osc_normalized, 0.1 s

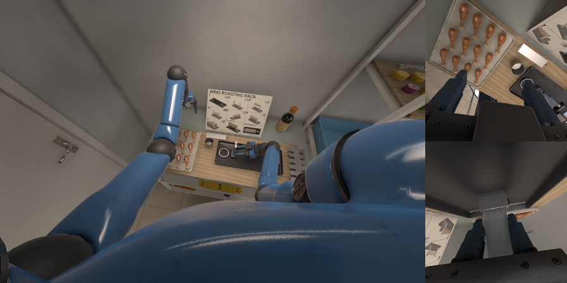R 448 -264 78, 35 76 -54, -91 42 0, 39. L 638 -3 316, 0 0 -100, 0 -100 0, 94. Base. Head -14 60. Camera 95 -16 904, 49 -12 -87, -24 -97 0

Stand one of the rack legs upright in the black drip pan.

[0.000, 0.000, 0.000, 0.000, 0.000, 0.000, -0.20, 0.000, 0.000, 0.000, 0.000, 0.000, 0.000, -1.00, 0.000, 0.000, 0.000, 0.000, 0.000]
